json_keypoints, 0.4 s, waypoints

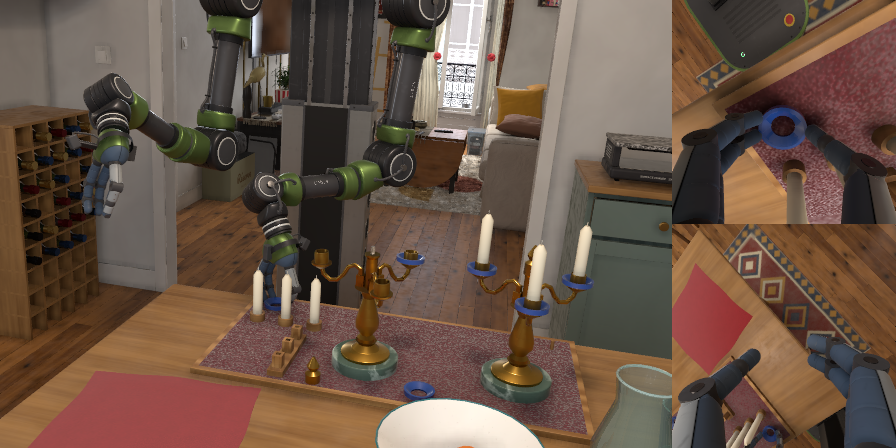R 539 -320 254, 34 -7 -94, -64 -75 -17, 51, tips 0 -35 145, 12 33 146, -12 33 146. L 369 -7 34, -1 -3 -100, 59 81 -3, 46, tips 0 32 145, 12 -31 147, -12 -32 146. Base. Camera 1687 325 632, -94 -15 -30, -18 98 6
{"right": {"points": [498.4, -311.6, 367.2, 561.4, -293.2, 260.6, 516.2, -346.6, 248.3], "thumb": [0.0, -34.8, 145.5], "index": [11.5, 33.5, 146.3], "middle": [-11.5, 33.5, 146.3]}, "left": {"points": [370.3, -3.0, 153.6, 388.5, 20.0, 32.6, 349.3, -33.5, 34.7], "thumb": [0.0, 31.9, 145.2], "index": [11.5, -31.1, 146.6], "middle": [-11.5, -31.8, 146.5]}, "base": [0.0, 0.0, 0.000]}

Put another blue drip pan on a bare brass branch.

{"right": {"points": [498.4, -311.5, 367.3, 561.4, -293.1, 260.7, 516.2, -346.5, 248.4], "thumb": [0.0, -34.6, 145.0], "index": [11.5, 32.9, 146.4], "middle": [-11.5, 32.9, 146.4]}, "left": {"points": [355.5, 23.4, 187.9, 379.4, 23.9, 67.6, 359.9, -22.4, 74.2], "thumb": [0.0, 20.5, 142.5], "index": [11.5, -22.1, 144.6], "middle": [-11.5, -22.3, 144.5]}}
